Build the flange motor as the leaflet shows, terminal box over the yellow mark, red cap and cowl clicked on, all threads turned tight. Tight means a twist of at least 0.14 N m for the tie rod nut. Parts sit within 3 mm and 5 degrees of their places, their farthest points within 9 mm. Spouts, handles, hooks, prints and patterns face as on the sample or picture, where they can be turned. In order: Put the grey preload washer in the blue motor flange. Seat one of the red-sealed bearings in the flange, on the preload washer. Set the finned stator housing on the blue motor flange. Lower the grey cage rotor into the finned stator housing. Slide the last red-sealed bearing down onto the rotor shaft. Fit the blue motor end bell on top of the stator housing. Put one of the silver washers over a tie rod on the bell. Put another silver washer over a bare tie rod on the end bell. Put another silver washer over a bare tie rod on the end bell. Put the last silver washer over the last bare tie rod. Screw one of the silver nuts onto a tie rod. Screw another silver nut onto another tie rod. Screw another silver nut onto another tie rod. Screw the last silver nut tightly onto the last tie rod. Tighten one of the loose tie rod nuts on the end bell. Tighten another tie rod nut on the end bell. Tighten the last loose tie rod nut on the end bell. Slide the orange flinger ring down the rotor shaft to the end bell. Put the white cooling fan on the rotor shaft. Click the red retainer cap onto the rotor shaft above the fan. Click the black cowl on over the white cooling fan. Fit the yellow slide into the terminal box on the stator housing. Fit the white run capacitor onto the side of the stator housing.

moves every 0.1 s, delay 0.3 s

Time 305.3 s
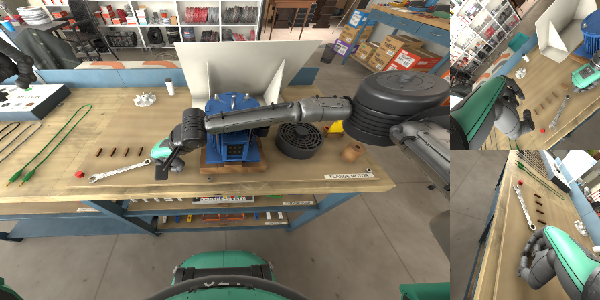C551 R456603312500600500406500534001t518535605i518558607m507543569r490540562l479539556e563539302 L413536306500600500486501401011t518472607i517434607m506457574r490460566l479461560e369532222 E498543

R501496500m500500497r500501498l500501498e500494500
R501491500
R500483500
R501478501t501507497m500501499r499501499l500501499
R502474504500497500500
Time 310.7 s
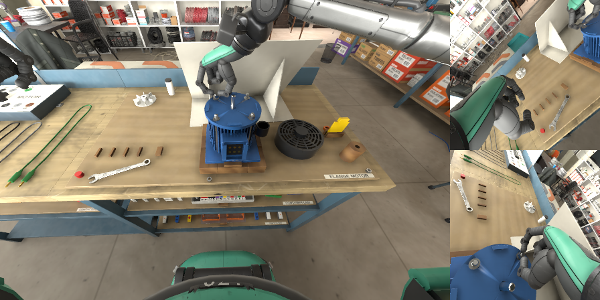C551 R492559344500600500422501563001t517534607i526556608m507545562r490543556l478542551e587522293 L413536306500600500486500401011t518472607i517434607m506457574r490460566l479461560e369532222 E498543

R498502497500555500500 L499500500
R498502498499555499500t506512494e454484510
R497501498499555499500
R497501499500555499500
R496502499500554499500e448490502
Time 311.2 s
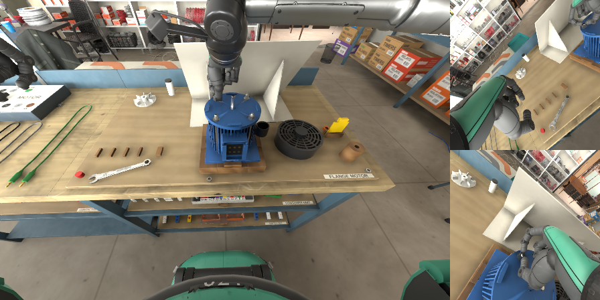C551 R492559343499600499508501600001t516534607i526556607m507545562r490543556l478542551e577511295 L413536306500600500486500401011t518472607i517434607m506457574r490460566l479461560e369532222 E498543

R496502499500554499500e443478493
R496501500500552499500e445481490
R496501501500535499500e462492493
R497501502500515500500
Rt507512493i495489493
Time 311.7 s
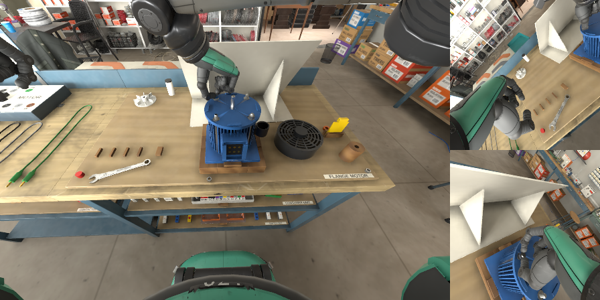C551 R492559341499600500587501550001t516534607i526556607m507545562r490543556l478542551e551504297 L413536306500600501486501401011t518472607i517434607m506457574r490460566l479461560e369532222 E498543

hold
Rt506510495i496489494
R498501501500502500500t501504498i499496498
R498502501499503500500t497499500i503499499
R499503502500501500500i505500499
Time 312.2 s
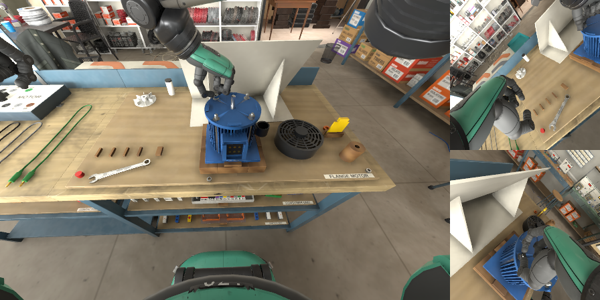C551 R492559341500600500596500529002t518534607i523557607m507545562r490543556l478542551e542502295 L413536306500600501486501401011t518472607i517434607m506457574r490460566l479461560e369532222 E498543

R499504504500495500500t499497501i503501500
R500503504500478500500t500497500i502503500
R501501502500459500500t501495500i500507500m500499503r500499502l500499501
R502499501501448500500t501495500i497508501m500499506r500499504l501497503e543486495
R501498500501446500500t501497500i494507501l500499504
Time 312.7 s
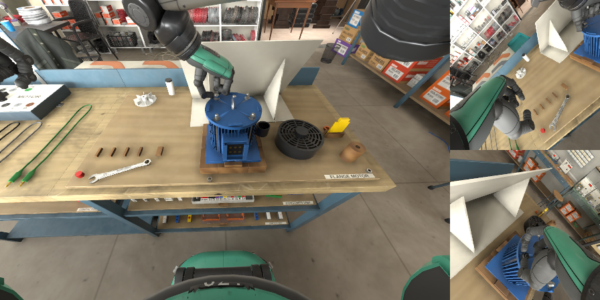C551 R491560342500600500594500533004t516532607i526557607m507545562r490543556l478542551e542502295 L413536306500600500486500401011t518472607i517434607m506457574r490460566l479461560e369532222 E498543

R500499500500446500500i494503501m500500506r500499506l500499503
R499500501500446500500i495501500m500500506r500499505l501499505e550505494
R499500501500446501500r500499505
R499499501500446501500i498500500r500500502l501500504e546516493
R500499501500447501500r500500501
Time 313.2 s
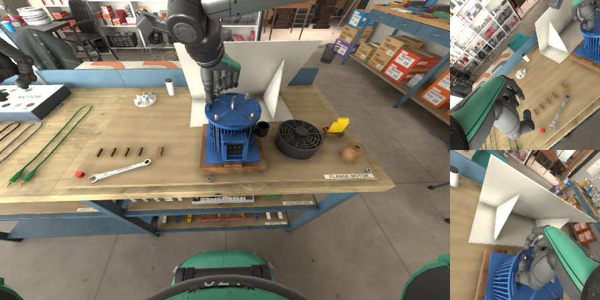C551 R491561343500600499530500596013t517527607i520566608m507544570r490541562l478540555e563499293 L413536306500600501486501401011t518472607i517434607m506457574r490460566l479461560e369532222 E498543

R500500500500448501500m500500501l500500501
R499500501500449501500
R499500501500450501500
R499500501500450501500
R499500501500450501500
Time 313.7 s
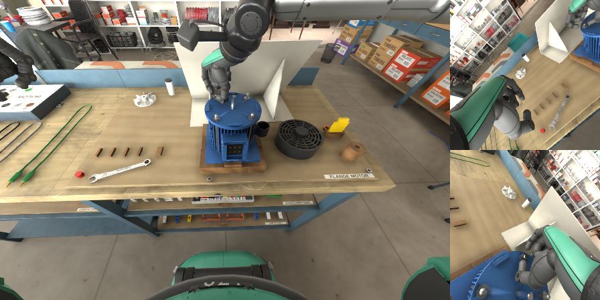C551 R491560343501600500438501578013t517527607i518566608m507544574r490540566l479539560e584508291 L413536306500600500486501401011t518472607i517434607m506457574r490460566l479461560e369532222 E498543

R499501500500448500500t500502499i500498499
R499501499500446500500t501506498i501494498m500500498r500500499l500500499
R499500499499457501500t500502499i500498499m499500500r500500501l500501500
R499500499499478501500t501506498i501495498m500500498r500500498l500500498
Rt500498501i500502501m500500501r500500501l500500501
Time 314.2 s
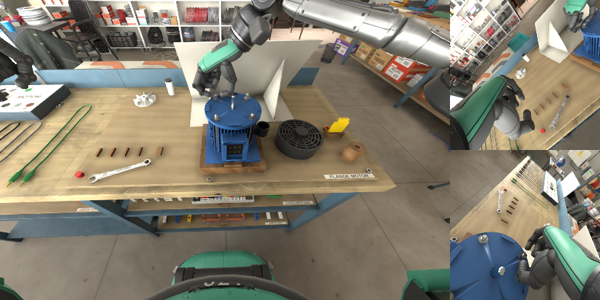C551 R490561343500600500400500498011t517528606i518565608m507544574r490540566l479539560e582523296 L413536306500600501486501401011t518472607i517434607m506457574r490460566l479461560e369532222 E498543

hold
Rt500497502
R500500500501496499500t500499501
R501500500501488499500
R501499499500485500500t500505500i500495500
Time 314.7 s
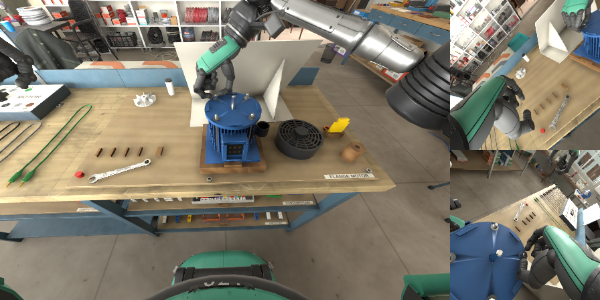C551 R490561343499600499405499469009t518530606i518564607m506544574r490540566l478539560e574527300 L413536306500600500486501401011t518472607i517434607m506457574r490460566l479461560e369532222 E498543

R500500499500489500500
Ri500495500
R500499500500501500500t500501500i501495500
R500499500500514500500t500497499i501495500
R501500500500534500500t500500498i500498498l500500499e532493490
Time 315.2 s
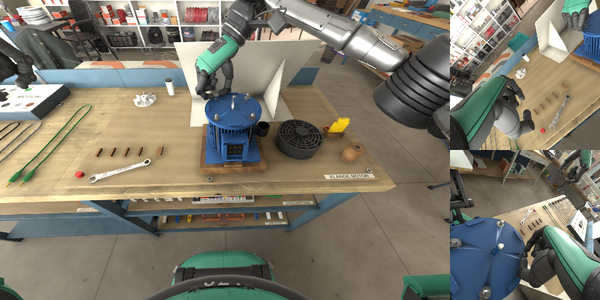C551 R490561343500600500412500453004t518533607i518560608m506544574r490540566l478539560e570528301 L413536306500600500486500401011t518472607i517434607m506457574r490460566l479461560e369532222 E498543

R502500501500549500500t501508496i501494496m500500497r500500497l501500498
R502499501500554500500t502514493i502490493l501500497
R501499500500553501500t502514493i503488493m500500497r500500497e528477483
R500498500500551501500t502515493i503486492m500500497r500500497l501500497
R499498499500550501500m500500497r500500497
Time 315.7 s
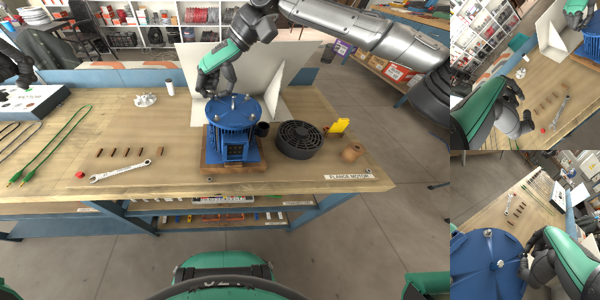C551 R491561343501600500400501503002t518533605i519557607m506544572r490540565l479539559e580526298 L413536306500600500486500401011t518472607i517434607m506457574r490460566l479461560e369532222 E498543

R499498499500551501500m500500497r500500497l500500498
R499499499500552500500m500500497r500500497l500500498e483470498
R499499500500553500500
R498499500500554500500m500500497r500501497l500501498
R498499501500554499500e456480507
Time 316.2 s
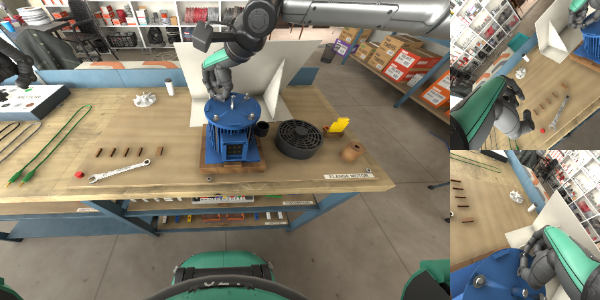C551 R491561343500600499443500582001t518534606i519556608m507544568r490540560l479539555e586513291 L413536306500600500486500401011t518472607i517434607m506457574r490460566l479461560e369532222 E498543

R498499501499555499500m500500497l500501498
R498499501500555499500m500501498r499501499l500501499e448491507
R498499501500555499500
R499499501499555499500e448503505
R499499502499549499500t503510495i502491494
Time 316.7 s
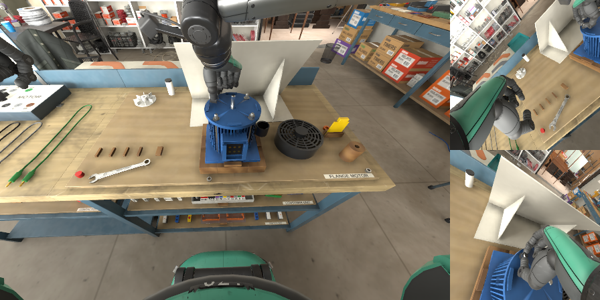C551 R492561343499600500535501594001t516534606i519556608m507544564r491541557l479540552e568502294 L413536306500600501486501401011t518472607i517434607m506457574r490460566l479461560e369532222 E498543

R499499502499531499500t501502499i501498499
R500499502499513499500t501499500i500501500
R501499501499502499500t501498500i500501500
R501500501499492500500t501497500i500501499
R501500501499472500500t500497500i499502500
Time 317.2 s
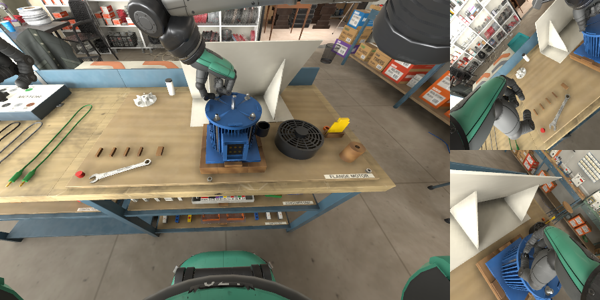C551 R492561342499600501590500544002t516534606i519557608m507545563r490542557l478541551e547503296 L413536306500600501486501401011t518472607i517434607m506457574r490460566l479461560e369532222 E498543

R501500501499455500500t500493500i499508500m500499503r500500502l500499502e537491496
R500499500500447500500t501492500i499508500m500499506r501497503l500499504
R500499500500446500500t501496500m500500506r500499505l500499503
R500499500500446500500t501501500m500500506l501499505e549505493
R500500501500446500500m500500505r500500503l501499504
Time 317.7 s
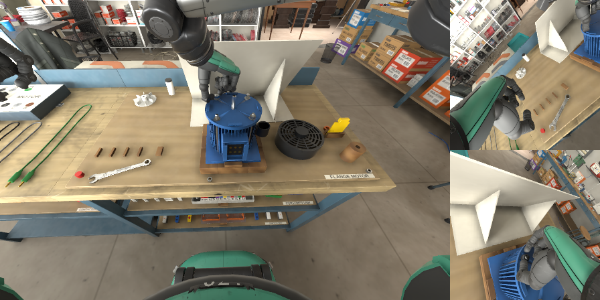C551 R492561343500600500562500578011t516527606i518563608m507544565r490541558l478540553e555501295 L413536306500600500486500401011t518472607i517434607m506457574r490460566l479461560e369532222 E498543

R499500500500446501500t500502500m500499504r500500502
R499500500500446501500r500500502l500500502e538523494
R499500501500447501500t500501500r500500502
R499500501500449501500r500500502
R500500501500450501500m500500501r500500502
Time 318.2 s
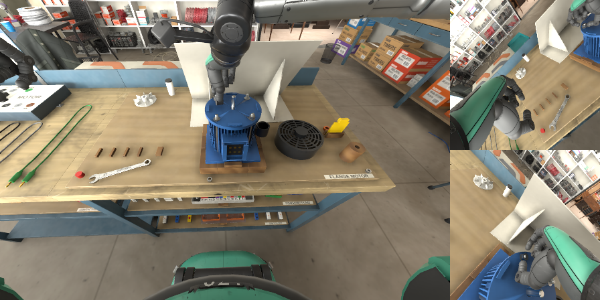C551 R491561343500600499469501595013t517526606i517567608m507543573r490540563l479539558e579506292 L413536306500600500486501401011t518472607i517434607m506457574r490460566l479461560e369532222 E498543

R500500501500450501500e498524508
R499500500500449501500
R498500500500447500500t500502500i500498500
R499501499500446500500t500503499i500496499m500500499r500500499
R499500499500448500500t500501500i500498500m499500500r500501500
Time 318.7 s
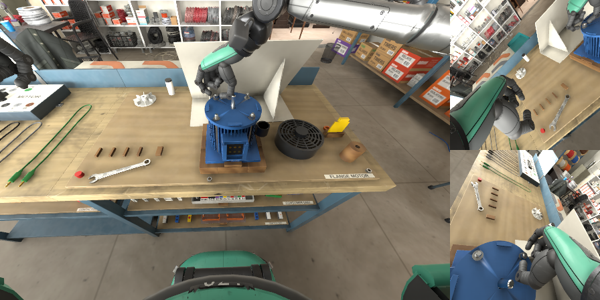C551 R491560343500600500403500523012t517527606i517567608m507543574r490540566l478539560e585521294 L413536306500600500486501401011t518472607i517434607m506457574r490460566l479461560e369532222 E498543

R499500499500465501500t501503499i501496499m500500499r500500499e469504510
Rt500500501i500501500m500500501r500500501
hold
R501499499500500499500t500499500
hold
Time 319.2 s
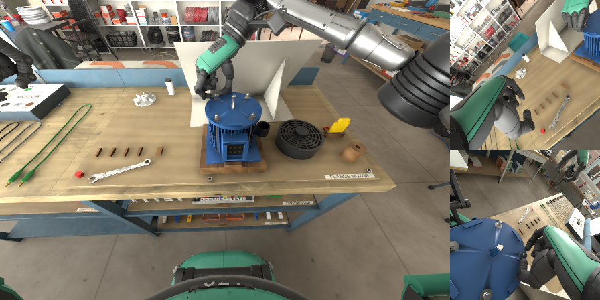C551 R490561343499600500411499455007t518531606i518563607m506543574r490540566l478539560e571527300 L413536306500600500486500401011t518472607i517434607m506457574r490460566l479461560e369532222 E498543

hold
R499500500500494500500
R499500500500488500500t500502500i500497500
R500500500500488500500t500505500i500495500
R500500500500493500500
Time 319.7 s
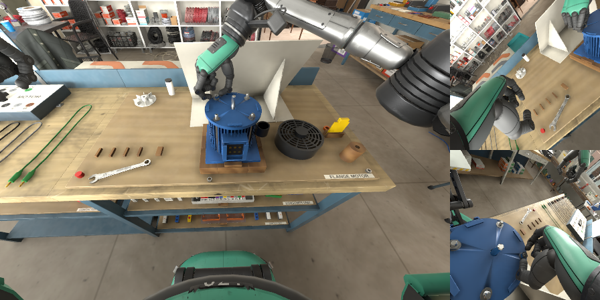C551 R490560343500600499411500455009t517530606i518565608m506543575r490540567l478539560e570527301 L413536306500600500486500401011t518472607i517434607m506457574r490460566l479461560e369532222 E498543

R500500500500499500500i501495500
R500500500500506500500t500497500i501495500
R500500500500524499500i501495500
R501500501500543499500t500501499i500498499m500500499r500500499e542494488
R502499501500553500500t501509496i501493495m500500497r500500497l501500498
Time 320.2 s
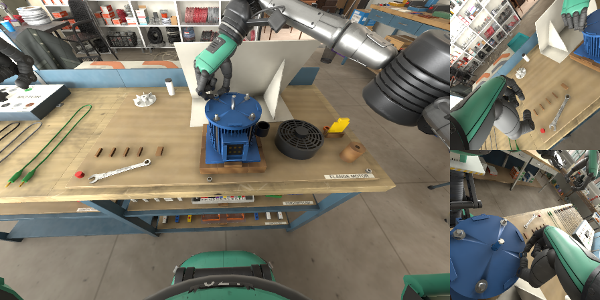C551 R490561343499600499417499444003t518533606i518559608m506543575r490540567l478539560e565527302 L413536306500600500486500401011t518472607i517434607m506457574r490460566l479461560e369532222 E498543

R502499501500554501500t502515493i502489492e539481482
R501498499500552501500t502514493i503488492m500500497r500500497l501500497
R500497498500550501500t503514493i503487493m500500497r500500497
R499497497501550501500m500500497r500500497l501500497
R498497496501550500500t504513494m500500497r500500497e496469492
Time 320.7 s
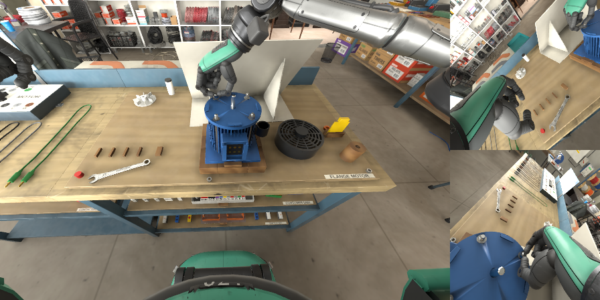C551 R491561344501600499404501529000t516536605i519555606m506543572r490540563l479539557e584520294 L413536306500600500486500401011t518472607i517434607m506457574r490460566l479461560e369532222 E498543

R497497496500550500500m500500497r500500497l500500498e484467496
R496497496500552500500m500500497r500500497l500500498 L499500499500500500500
R496497497501554500500 L498500499
R495497497501555499500t507513493m500500497r500501498l500501498e457479506
R495497497500554499500t507514493i503488493e449483507
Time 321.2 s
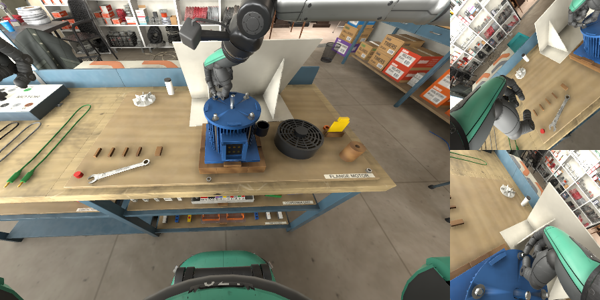C551 R492561344500600498455502589000t514537605i519553606m507543567r490540559l479539554e584509291 L413536306500600500486500401011t518472607i517434607m506457574r490460566l479461560e368532222 E498543

R493497497500554499500e444487506
R492497498501555499500t507512494i503488493m500501499r499501499l500501499
R491497499501554498500t507513493
R491497500500542498500t507509495i502491494m500501500r500501500l500501500
R491498502500523499500t507499500i500502498m500500504r500499502l500499501
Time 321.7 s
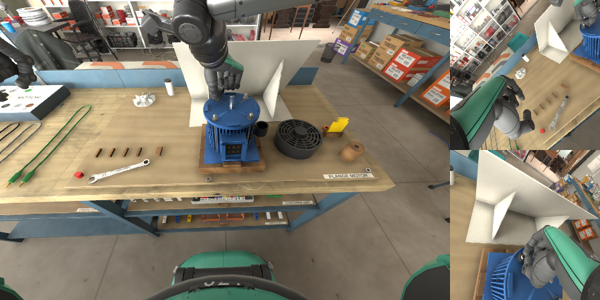C551 R493561343499600499558502581000t512542604i520550606m507544564r490541557l479540552e558499294 L413536306500600500486500401011t518472607i517434607m506457574r490460566l479461560e368532222 E498543

Rt505488501i498513500m500499509r500499505l501498505
R492498504500499500500t504484503i498515501m500499506r500499505l500499504
R493499505500484500500t506482504i498514501l500499503e507494497
R494500505500464500500t509485504i499506501m500500502r500500502l500500502e525492496
R498500502500450499500t506495500i500501500m499500504r500500502e541494495
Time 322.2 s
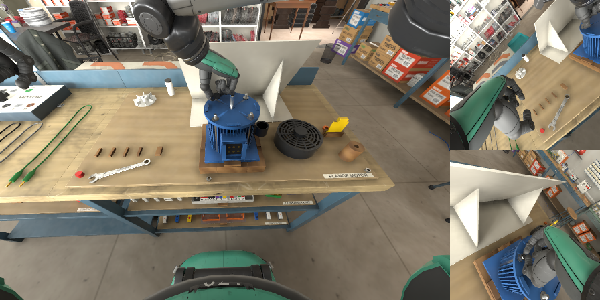C551 R493561342499600500585501553000t510540604i518558607m507543570r490540560l479539554e548502296 L413536306500600500486500401011t518472607i517434607m506457574r490460566l479461560e368532223 E498543

R502498500501446500500t502502499r500500502l501500502
R502498499501446500500r500500502
R500499500501446500500t499503499r500500502l500500502e548511493
R499500501500446501500r500500502
R499500501500445501500
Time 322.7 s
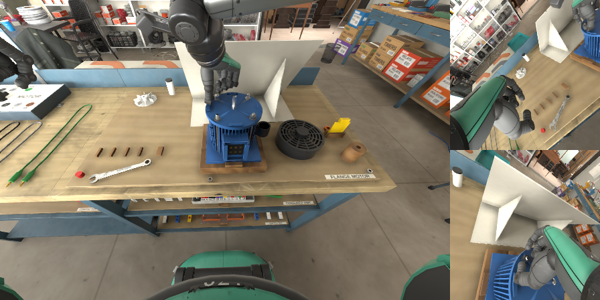C551 R491560343500600500527500596015t518525607i517567608m506543574r490540564l479539558e564499294 L413536306500600500486500401011t518472607i517434607m506457574r490460566l479461560e369532222 E498543

R499500500500447501500e530525497
R500499501501449501500
R499498501501450501500
R500499501500451501500e500539511
R500500500500451501500
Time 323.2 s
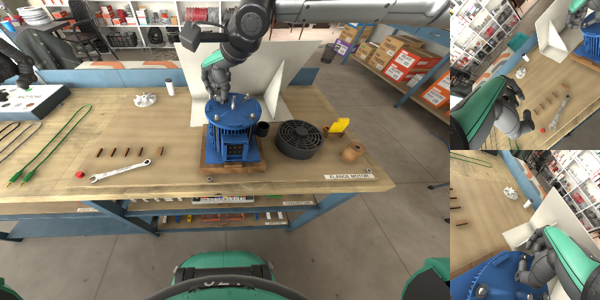C551 R491561343501600499430501571013t518527606i517567608m506543574r490540566l478539559e586512291 L413536306500600500486500401011t518472607i517434607m506457574r490460566l479461560e369532222 E498543

R500501500500448500500
R499500499500446500500t500501500
R499500498500446500500t500504498i501495498m500500499r500500499e457509516
R499500498500452501500t500502500i500498500m500501500r499500500
R499499499500471501500t500505498i501495498m500500499r500500499l501500499
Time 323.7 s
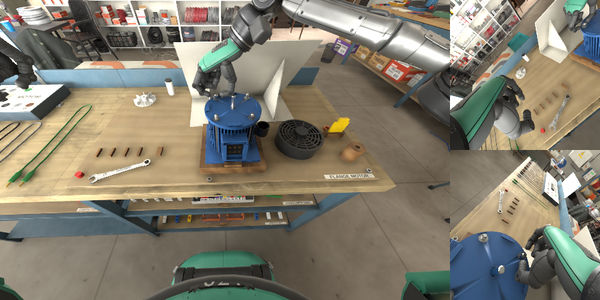C551 R490560343500600500400500497013t518527606i517567608m506543574r490540566l478539559e582525296 L413536306500600500486500401011t518472607i517434607m506457574r490460566l479461560e369532222 E498543

Rt500498501i500500501l501500500
Rt500499501i500501501m500500501r500500501
Rr500500501l500500501
R500500500501500499500t500502500i500496500
R500500500501498499500t500505500i500495500
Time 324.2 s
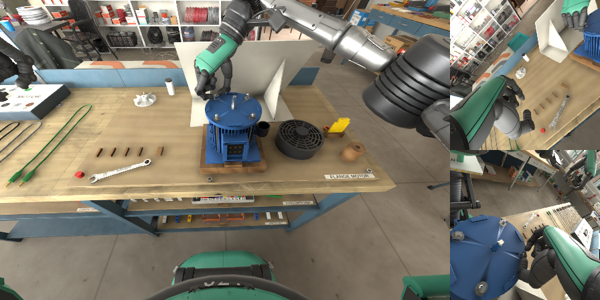C551 R490560343499600499417499445008t518530606i518563607m506543573r490540565l479539559e566528302 L413536306500600500486500401011t518472607i517434607m506457574r490460566l479461560e369532222 E498543

R500500500500497500500i500495500
R501499500500500500500i501495500
R501500500500509500500t500498500i501495500
R501500500500528500500i500499499e530497493
R501500501500545500500t501505497i501494496m500500498r500500498l500500499
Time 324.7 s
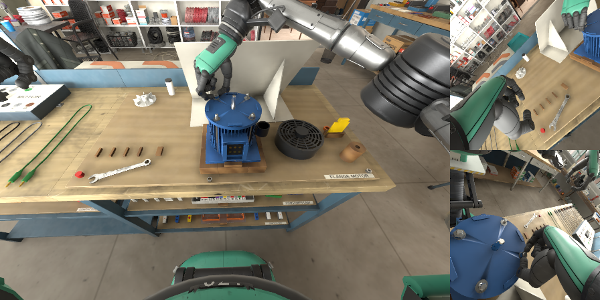C551 R490560343500600500418500443002t518534607i518559608m506543574r490540566l479539560e565528302 L413536306500600500486500401011t518472607i517434607m506457574r490460566l479461560e369532222 E498543

R502499501500553500500t501512494i502489493m500500497r500500497l500500497
R502499501500554501500t502514493i503486492m500500497r500500497l501500497e538484482
R501499500500554501500m500500497r500500497
R500498499500552501500t502515492i503486492m500500497r500500497l501501498
R499497497500550501500t502514493i503487493m500500497r500500497l500500498e504469489
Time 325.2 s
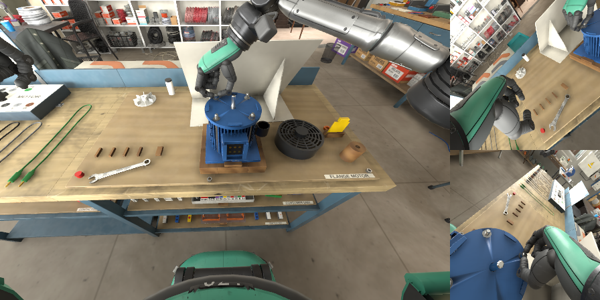C551 R491561343501600500400501505002t518533606i519557607m506543572r490540564l479539558e579526297 L413536306500600500486500401011t518472607i517434607m506457574r490460566l479461560e369532222 E498543

R498497496500550501500t503514493m500500497r500500497l500500498
R498497496501551500500t504514493m500500497r500500497l500500498
R497497496501553499500
R496497497500554499500t506514493i502488493m500500497r500501498l500501498e461475506
R496497497500554499500e453478507
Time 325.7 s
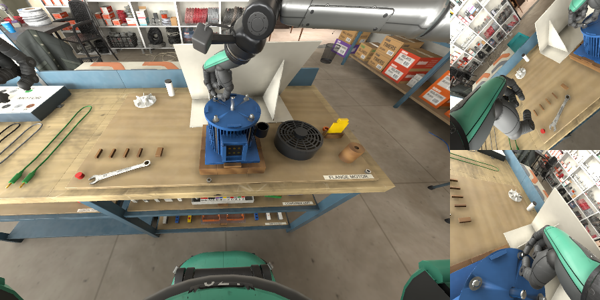C551 R492562344499600499452501588000t514537605i519553607m506543566r490540559l479540554e584511292 L413537307500600500486500401011t518472607i517434607m506457574r490460566l479461560e369532222 E498543

R495497498500554499500t507514492i503487492m500501498l500501498e449484507
R494497498501554499500t506513493i502487492r499501499e445490507
R493498498501555499500
R492498499500553499500t508513493i503487491m500501500l500501500
R492498500500536499500t508507496i502493494m500500502r500500501l500500501
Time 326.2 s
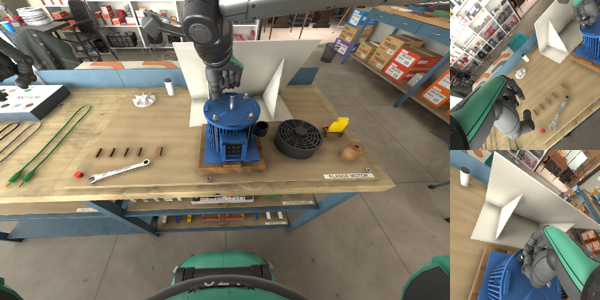C551 R493561343499600499537502593000t512541604i520550607m506544563r490541557l478541551e568502294 L413536306500600500486500401011t518472607i517434607m506457574r490460566l479461560e368532222 E498543

R493500499499517499500t506495501i499506499m500499505r500501504l501499503
R493500500500504499500t505485504i498515501m500499509r500499505l501498507
R493500500500496499500t504482504i498516502m500500506r500497505l500499504
R492499501500477500500t506479505r500498504e513495498
R493500503500458500500t508481504m500500502r500500502l500500502e530493496
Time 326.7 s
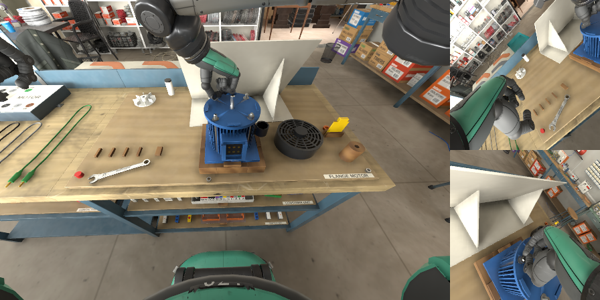C551 R493561343499600500585501553000t510544603i519553606m506543567r490542559l479541553e550504297 L413536306500600500486500401011t518472607i517434607m506457574r490460566l479461560e368532222 E498543

R496501504500448499500t512489502m500500503r500500502e542495494
R500500501500446499500t504501500r500501502e547502494
R501499499500445500500t500505499
R500499499500445501500t498505499l501500501e547513492
R499499500501445501500
